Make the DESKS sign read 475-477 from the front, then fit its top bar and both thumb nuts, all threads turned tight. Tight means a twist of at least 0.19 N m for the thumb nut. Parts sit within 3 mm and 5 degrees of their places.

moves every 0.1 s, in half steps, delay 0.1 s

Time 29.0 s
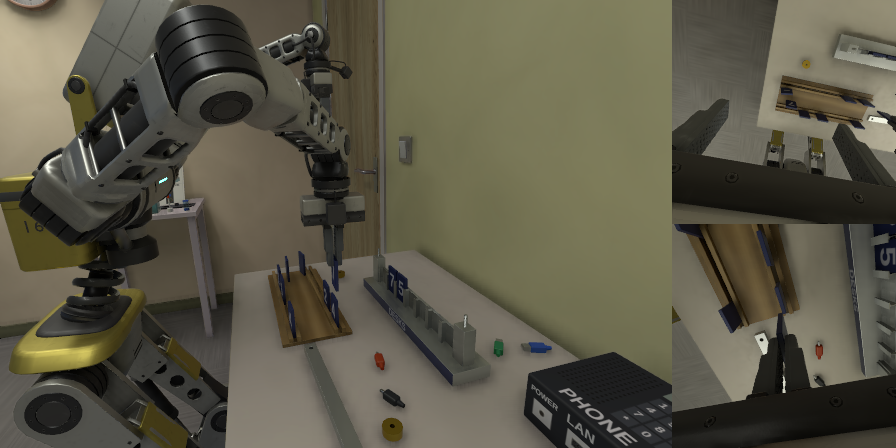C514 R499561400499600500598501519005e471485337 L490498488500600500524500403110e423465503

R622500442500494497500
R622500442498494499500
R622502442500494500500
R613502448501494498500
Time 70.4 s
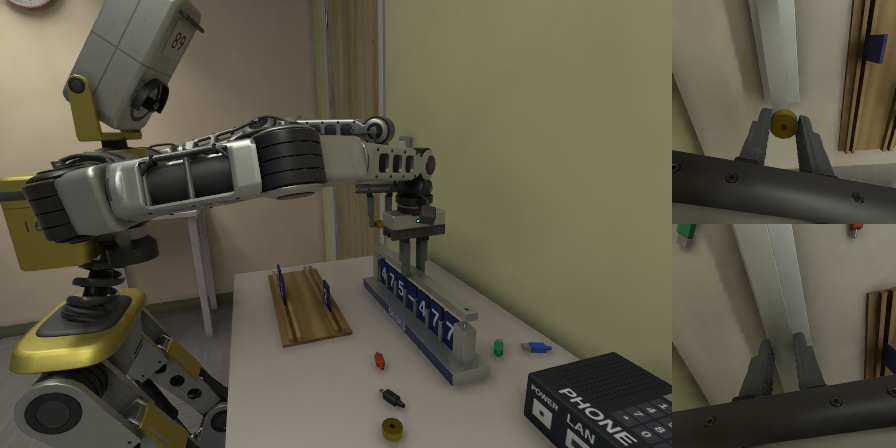C514 R535572410500600500404500473021e484509360 L524556446500600500400500505027e456501471

R500510500
R500510500
R500510500
R499510502
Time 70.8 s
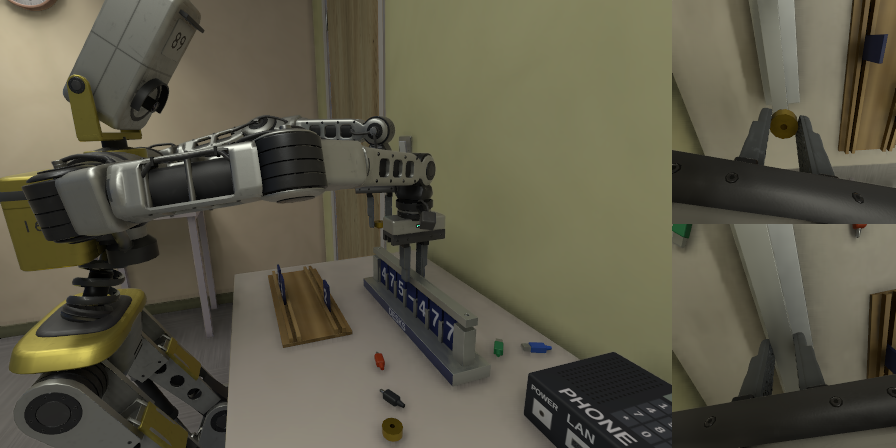C514 R535574410500600500404500473021e484510360 L523555446500600500400500505027e456501471

R499508502
R500504500
hold
hold
R500502500500500500524 L500504503500484500500
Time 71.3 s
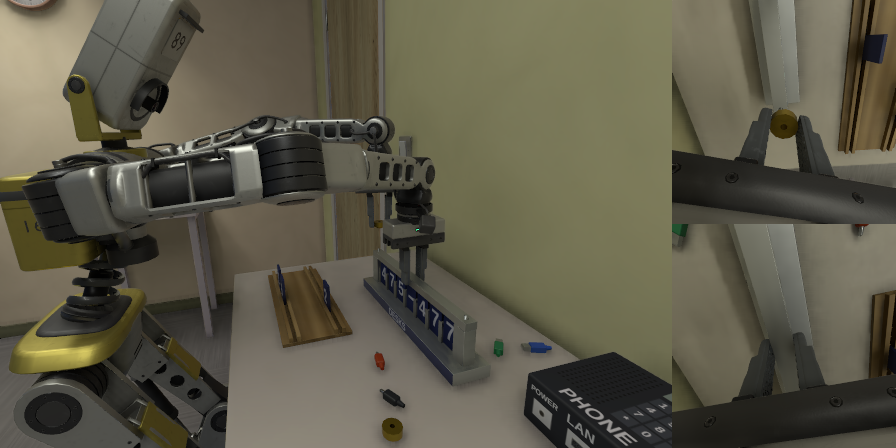C514 R535575410500600500404500473021e484511360 L523555446500600500400500505027e456501471

R500500500 L500510507500464500500
R500484500 L500520513500438500500
R498466496500496500500 L502526517500418500500
R491460473500470500500 L501528518500414500500
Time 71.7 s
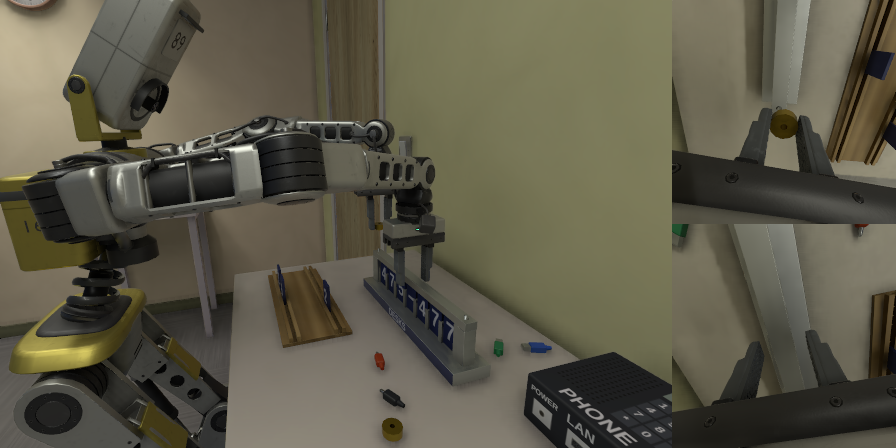C514 R535575410500600500404500473045e484511360 L523557447500600500401500487027e456501472

R482468444500442500500 L499528517500420500500
R476480419500418500500 L499530512500440500500
R472494408500404500500e476490406 L500534507501460498500
R470500404500398500500 L500534503500480500500
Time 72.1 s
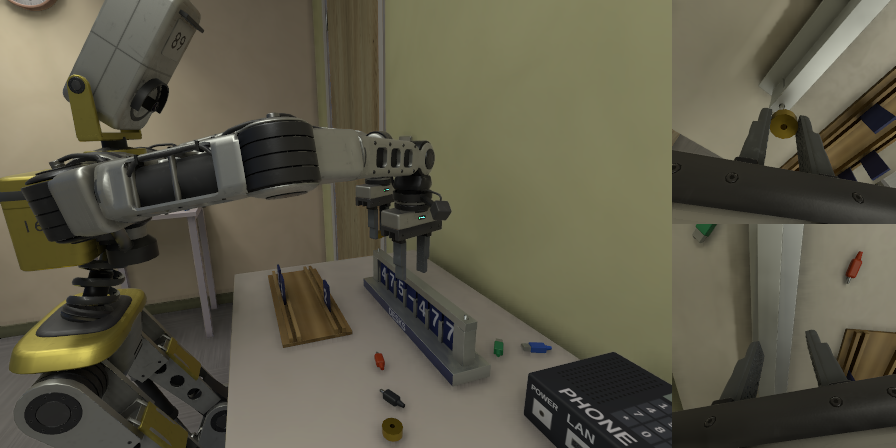C514 R533568402500600500416500446045e482507348 L524563451500600500426500433027e456503475

R468500403500396500500 L502528501500494500500
R470500404500396500500 L500520500
R470500404499398502500 L500514500
R470500404497398500500
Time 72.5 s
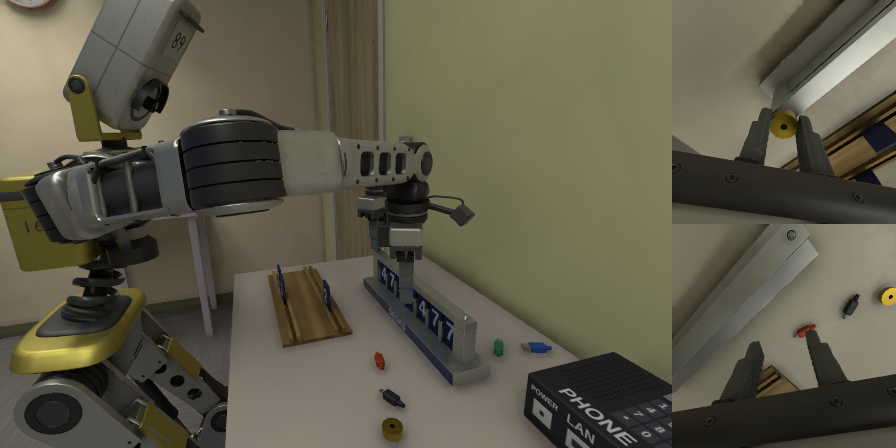C514 R525568379501600501486501401045e474507327 L524570451500600500435500424027e457505476

R470500404498396499503
R470500404500396500500 L500502500
R471502405499398502500e444510442
R472516408499400502500e442510448
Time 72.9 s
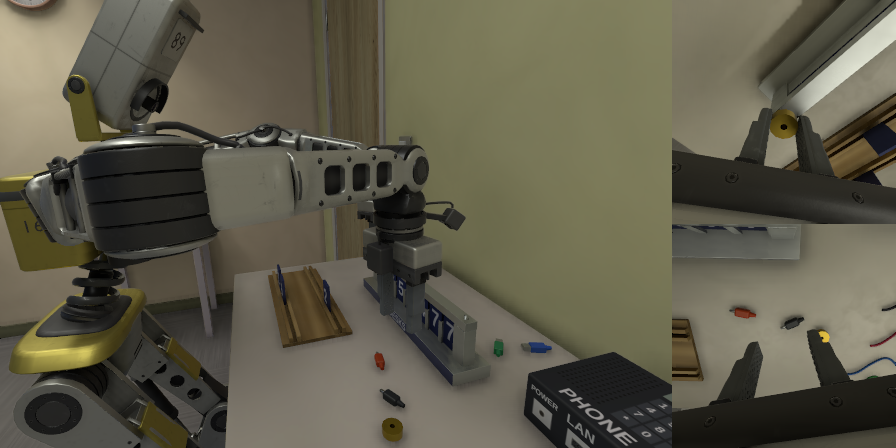C514 R519568358501600500558500419048e463511312 L524571451500600500435500424027e457506476

R475534418500408500500
R483564447500440500500
R494582478499474502500
R499570494
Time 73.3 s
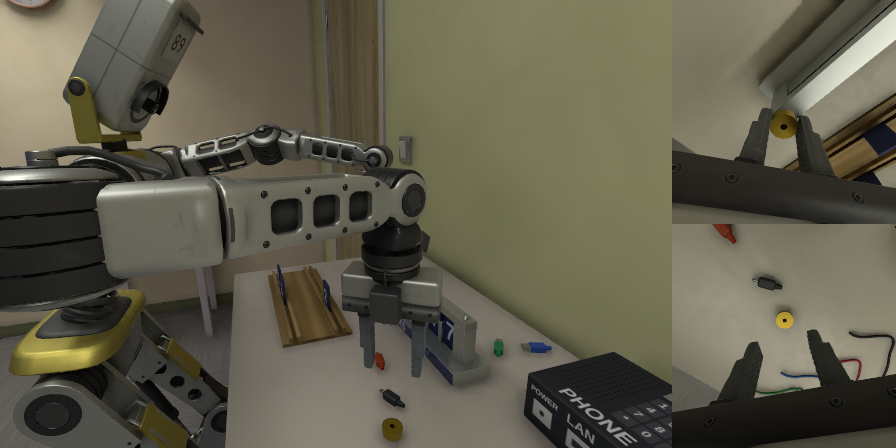C514 R513575342500600501595500467048e452514303 L524571451500600500435500424027e457506476

R500546500
R500522500
hold
hold
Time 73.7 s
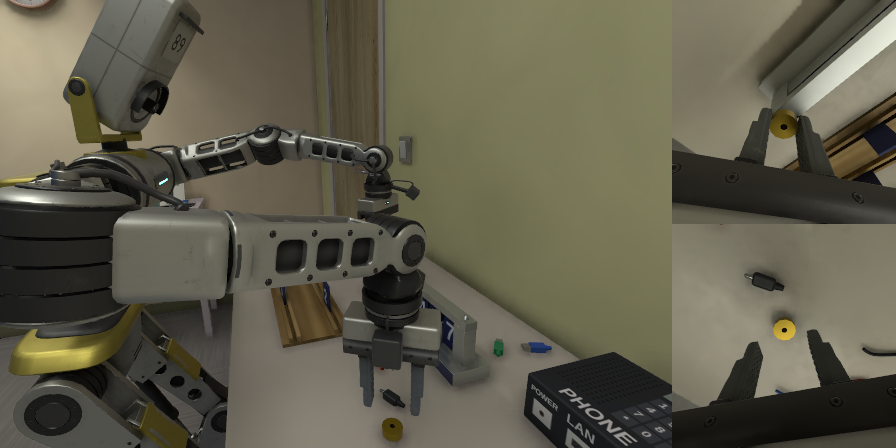C514 R513586341500600500595500470048e453517303 L524571451500600500435500424027e457506476

hold
R502514501
R502532504
R500544503
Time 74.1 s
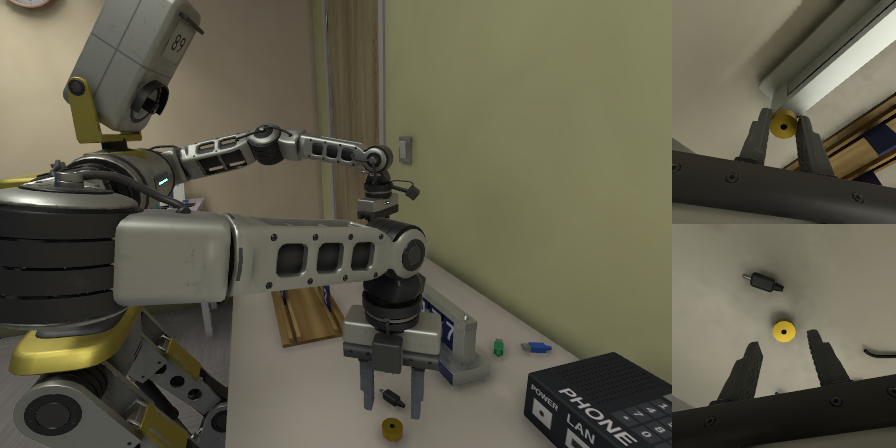C514 R513588341500600500595500470048e453517303 L524571451500600500435500424027e457506476

R500544500
R501534498
R502520501
R500510500
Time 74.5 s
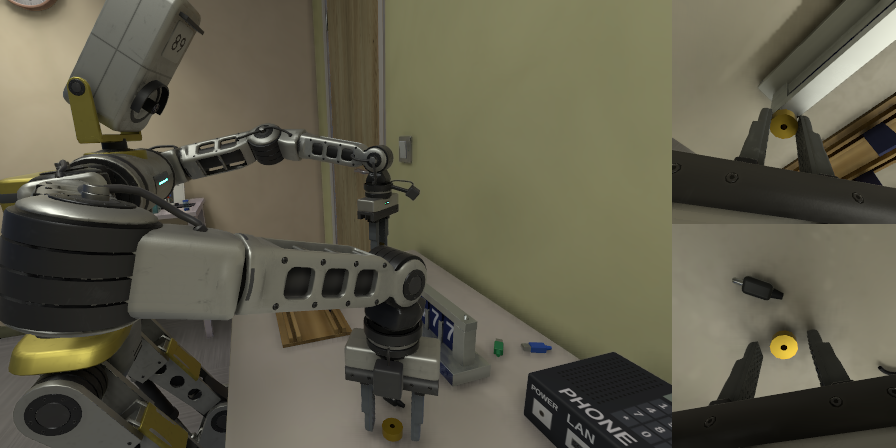C514 R513596341500600500595500470048e455519305 L524571451500600500435500424027e457506476

hold
R500500500
R502498501500500500460
R502498501500500500460
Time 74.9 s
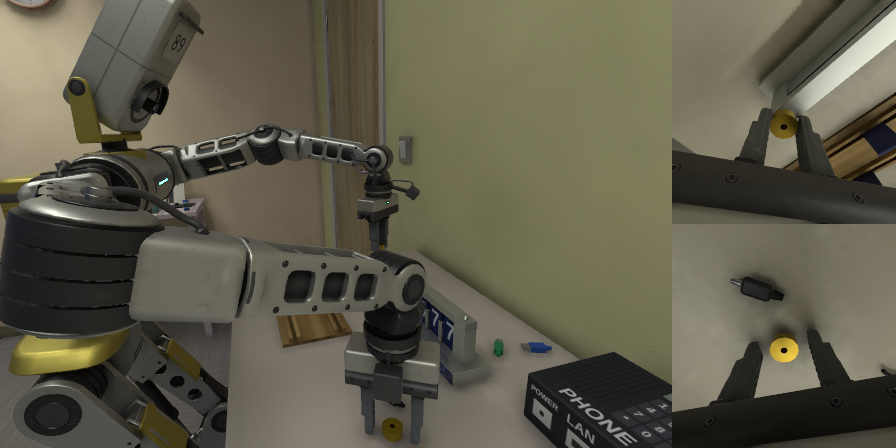C514 R513597341500600500595500470044e455520305 L524571451500600500435500424027e457506476

R500500500500500500472
R500500500
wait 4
R500482500
R500460500
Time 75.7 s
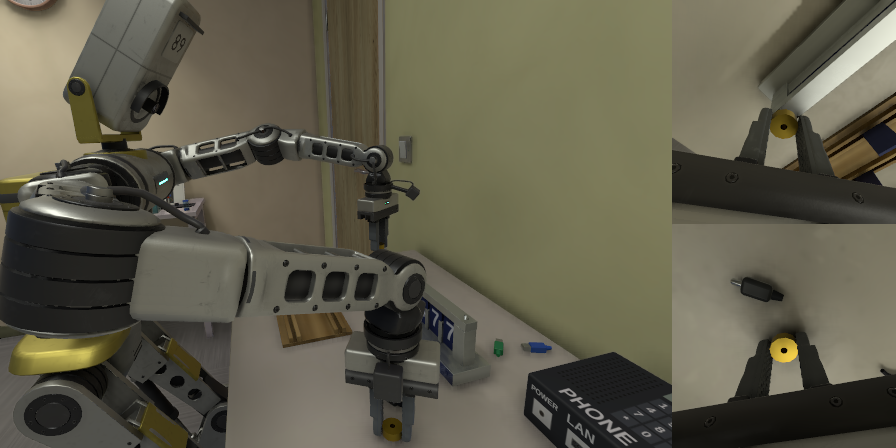C514 R513597341500600500595500470026e455520305 L524571451500600500435500424027e457506476

R503426502500496500500
R510402507500486500500e496470499
R530398523500458500500
R549412538500430500500
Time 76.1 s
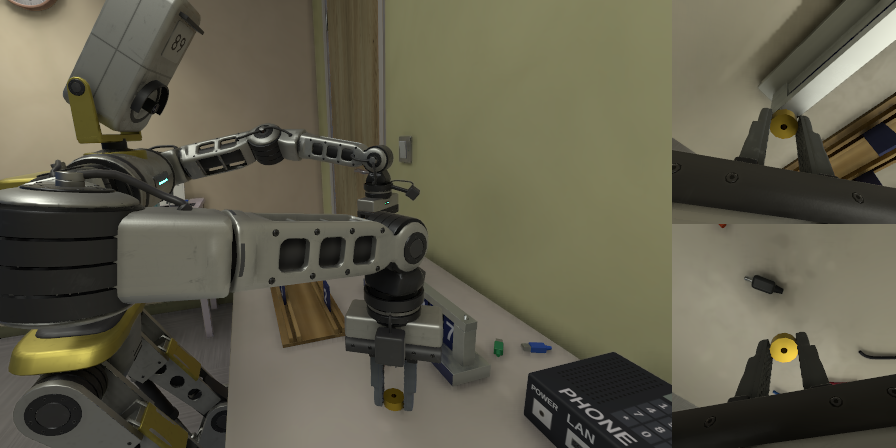C514 R514582342500600500597500474026e454516304 L524571451500600500435500424027e457506476

R562436547500410500500
R570456550498402499500
R573468553498398499500
R573468553500398500500
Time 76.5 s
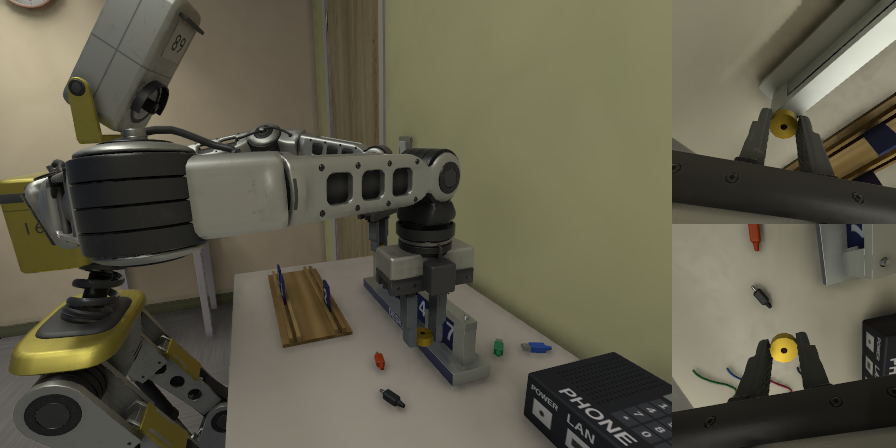C514 R527568351500600500594500535026e465511314 L524571451500600500435500424027e457506476

R572468554500398500500
R570470553498400499500
R563474546500410497500
R551478536501424498500
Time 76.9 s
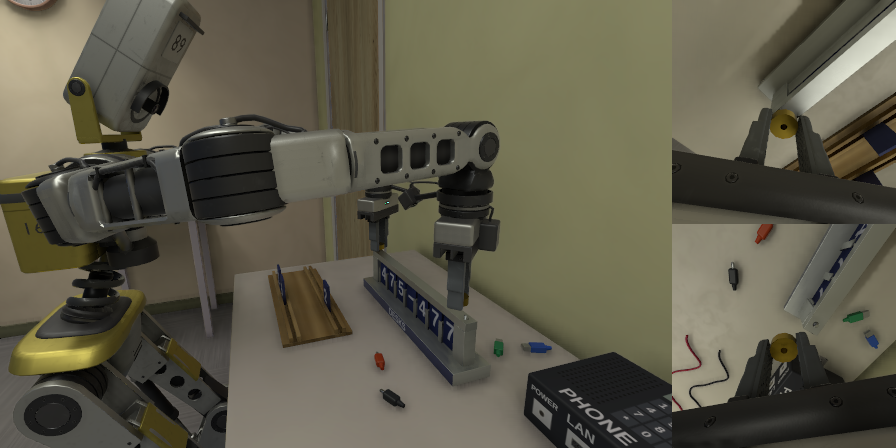C514 R542561363500600500545500589026e477509332 L524571451500600500435500424027e457506476

R536484522500448500500
R522490514498470499500
R511496506498486499500
R504498501500494500500
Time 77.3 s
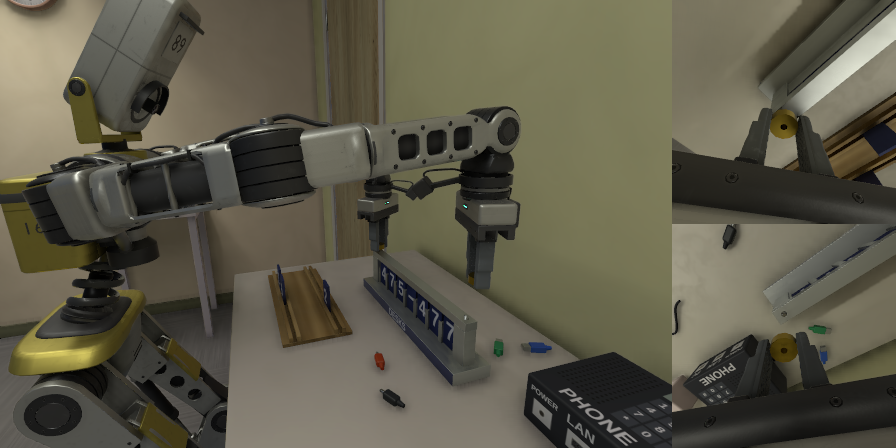C514 R550557369500600500505500600026e482509347 L524571451500600500435500424027e457506476

hold
R502500501
hold
hold
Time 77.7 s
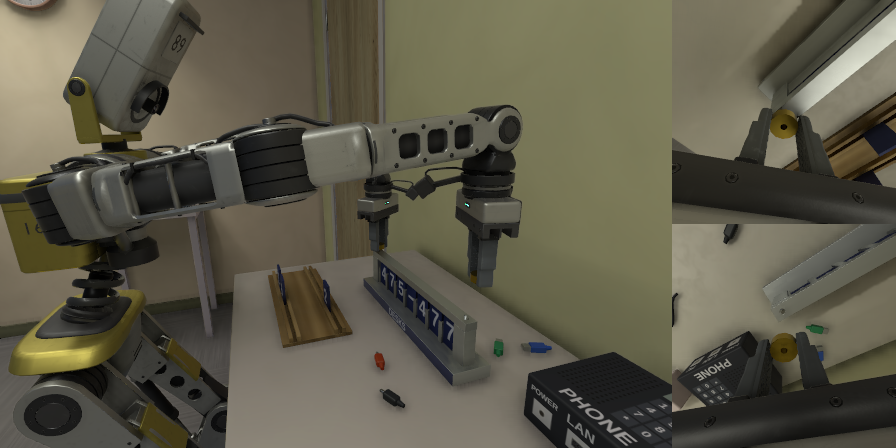C514 R551557369500600500503500600026e482509348 L524571451500600500435500424027e457506476

R492512501500486500500
R484526501500470500500
R482542501501464498500e493510460
R482548501501466498500e492508464
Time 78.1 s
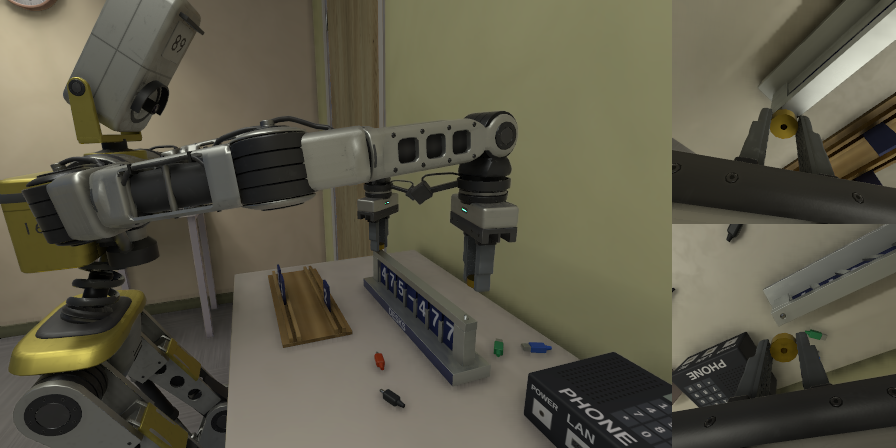C514 R549559369500600500492500600026e482510345 L524571451500600500435500424027e457506476

R489544502500478500500e495514481
R494538501
R500526500500498500500
R500518500
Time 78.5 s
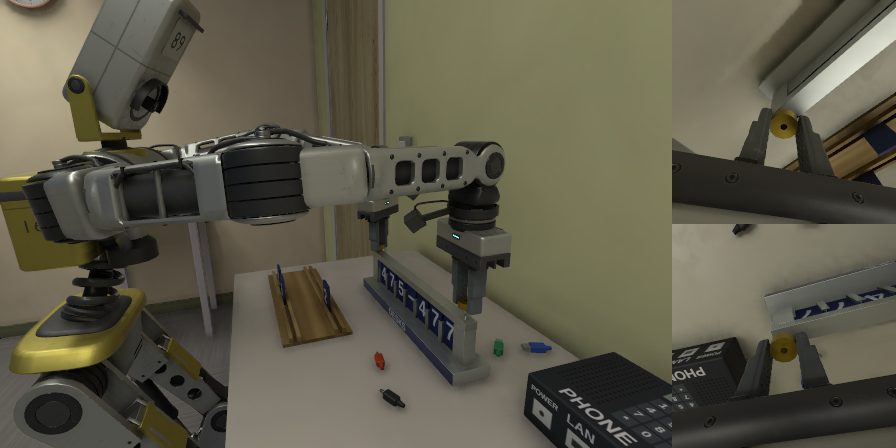C514 R547569369500600500475500597026e481512340 L524571451500600500435500424027e457506476

R500510500
hold
hold
R500502500500546500500 L500502500500546500500
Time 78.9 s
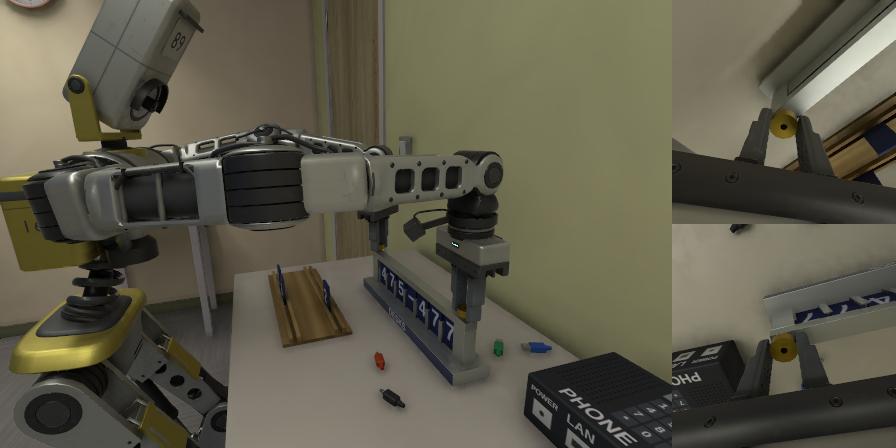C514 R547571369500600500475500597026e481513340 L524571451500600500435500424027e457506476

R500502500500592500500 L500502500500590500500
R500502500500612500500 L500502500500610500500
R500502500502614501500 L500502500500612500500
R500502500502612501500 L500502500500612500500
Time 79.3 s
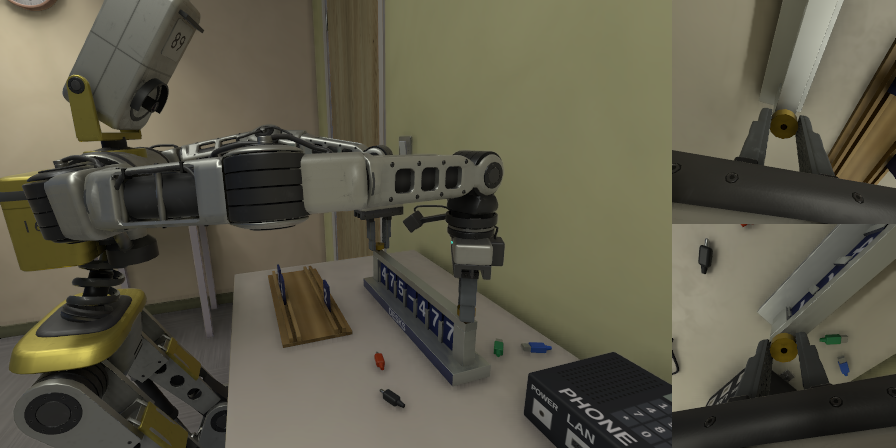C514 R547571369500600500538500592026e481513340 L524571451500600500403500477027e457507477

R500502500500612500500 L500502500500612500500
R500502500500612500500 L500502500500612500500
R500502500500612500500e499490502 L500502500500612500500
R500502500500612500500 L500502500500612500500e499500502
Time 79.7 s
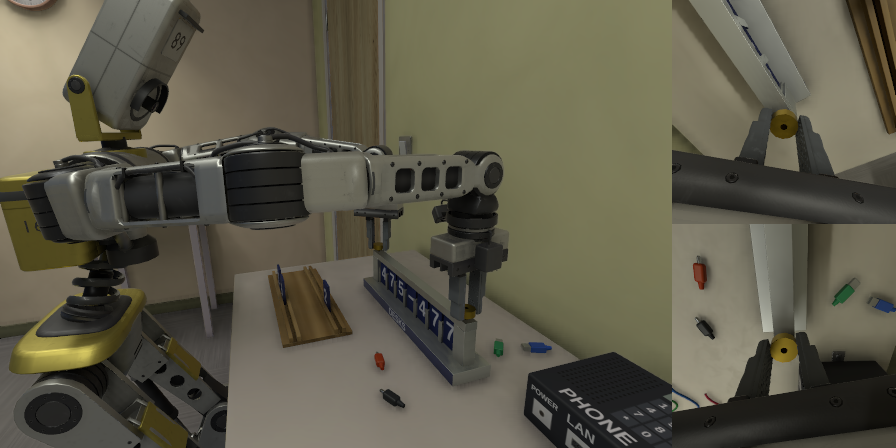C514 R547571369500600500594500534026e481513340 L524571451500600500417500555027e457508478

R500502500502612501500 L500502500500612500500
R500502500502612501500 L499502502500612500500
R500502500500612500500 L499502502500612500500
R500502500500612500500 L499502502502612501500
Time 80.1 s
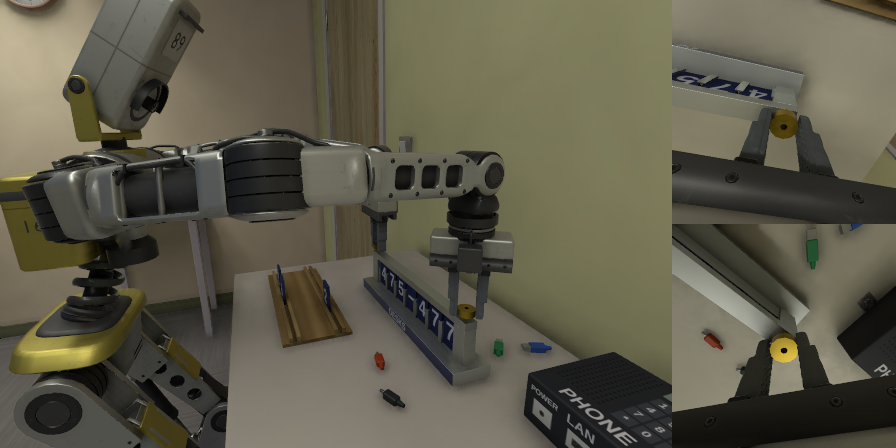C514 R547571369500600500589500454026e481512341 L523571451500600500484500599027e457508479

R498502499500612500500 L500502500500612500500
R498502499500612500500 L500502500500612500500
R500502500502612501500 L499502502500612500500
R500502500502612501500 L499502502500612500500
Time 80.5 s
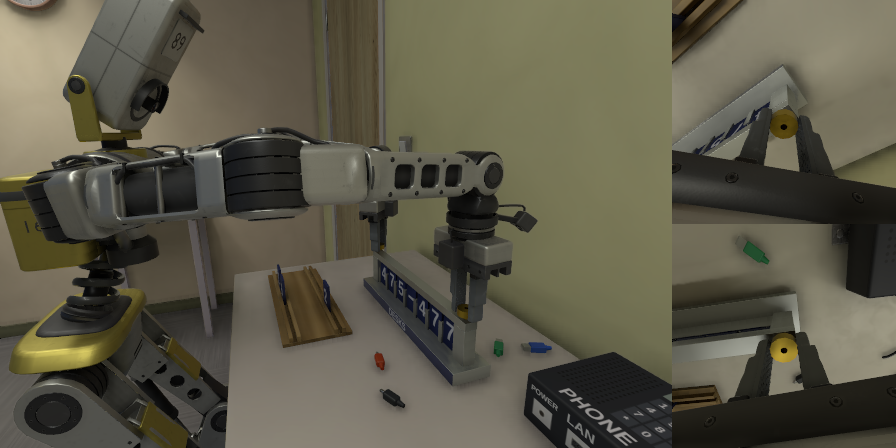C514 R547571369501600500526500403026e481511340 L524571451500600500562500579027e457510479

R500502500500612500500 L499502502502612501500
R500502500500612500500 L500502500502610501500
R500502500502612501500e500494503 L500502500502610501500
R500502500502612501500 L500502500500612500500
